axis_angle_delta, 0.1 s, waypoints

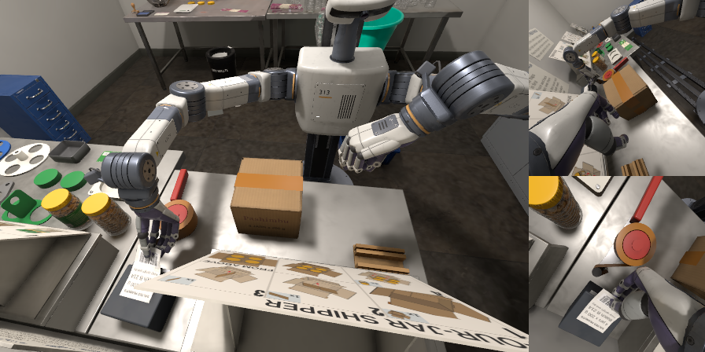R 710 -442 109, 74 -5 -67, -66 6 -75, 0, tips 15 42 124, 21 53 125, 4 53 125, -12 48 122, -28 50 109. L 514 15 250, -1 0 -100, -4 100 0, 21, tips 15 -22 124, 15 -72 125, 6 -43 75, -10 -40 66, -21 -39 60. Base. Camera 883 -111 635, -63 -14 -76, -16 99 -5

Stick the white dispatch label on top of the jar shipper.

right position: -1.3 -0.3 2.8; rotation: -0.70 0.72 0.03 0.7; thumb: 0.1 0.9 -0.3; index: 0.0 -0.6 -0.2; middle: 0.0 -0.3 -0.1; ring: 0.0 0.1 0.0; little: 0.0 0.1 0.0
left position: 0.0 0.0 0.0; gripper: 2.0; thumb: 0.0 0.0 0.0; index: 0.1 0.0 0.0; middle: 0.0 0.0 0.0; ring: 0.0 0.0 0.0; little: 0.0 0.0 0.0
base: 0.0 0.0 0.0
